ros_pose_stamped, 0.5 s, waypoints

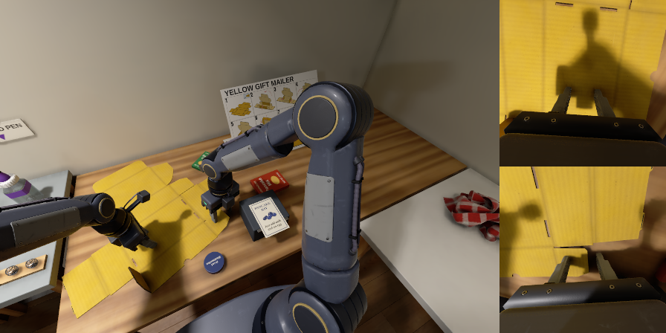R 414 -108 18, -3 8 -100, 34 -94 -9, 50. L 429 123 16, 8 -21 -97, -94 -34 0, 44. Base. Camera 43 -34 634, 62 -29 -73, -43 -90 0
right_pose: {position: {x: 0.4135, y: -0.1083, z: 0.0182}, orientation: {x: -0.984, y: -0.173, z: 0.009, w: 0.042}}
right_gripper: {position: 0.0504}
left_pose: {position: {x: 0.4295, y: 0.1228, z: 0.0165}, orientation: {x: 0.812, y: -0.572, z: 0.093, w: 0.064}}
left_gripper: {position: 0.0442}
base: {forward: 0.0000, left: 0.0000, turn_left: 0.000}

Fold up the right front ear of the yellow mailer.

right_pose: {position: {x: 0.4089, y: -0.0954, z: 0.0123}, orientation: {x: -0.984, y: -0.173, z: 0.008, w: 0.042}}
left_pose: {position: {x: 0.4278, y: 0.1217, z: 0.0041}, orientation: {x: 0.814, y: -0.569, z: 0.093, w: 0.066}}
left_gripper: {position: 0.0443}
base: {forward: 0.0001, left: -0.0001, turn_left: 0.000}
